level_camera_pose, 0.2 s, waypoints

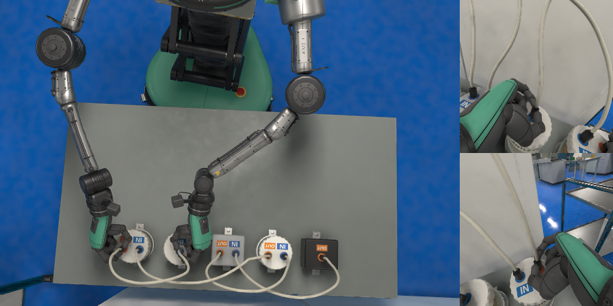R -258 1347 -56, 56 71 -44, -62 1 -78, 2, tips 19 34 105, 20 58 107, 7 45 62, -10 43 56, -22 42 51. L -118 1344 -63, -63 61 -48, -55 9 83, 2, tips 19 -34 105, 19 -58 108, 7 -46 62, -10 -44 56, -22 -42 51. Base. Camera 1474, 2 99 15, 100 -2 0
R435837236556571456438501422002t500500500i500500500m500500500r500500500l500500500 L471836234437561452445509583002t500500500i500500500m500500500r500500500l500500500 B500500500

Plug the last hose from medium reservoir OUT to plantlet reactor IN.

R435838236556571457437501422000t502520489i502480487 L471838234437561452445509583000t500482490i504520486m500500499r500501499
